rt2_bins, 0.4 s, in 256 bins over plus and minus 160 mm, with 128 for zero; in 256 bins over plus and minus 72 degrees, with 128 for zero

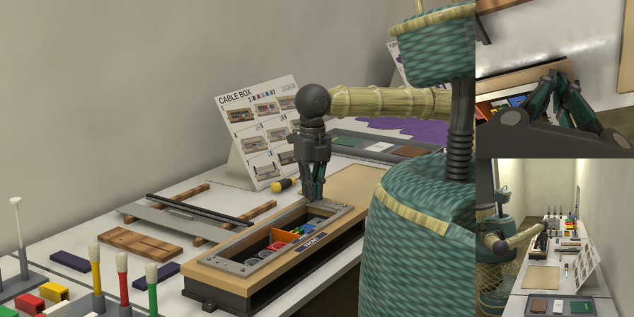R 571 -150 93, 0 -1 -100, -25 -97 1, 7. Base. Camera -621 964 698, 77 -57 -30, -60 -80 -2

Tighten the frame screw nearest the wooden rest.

0 124 123 128 128 128 48 254 128 128 128
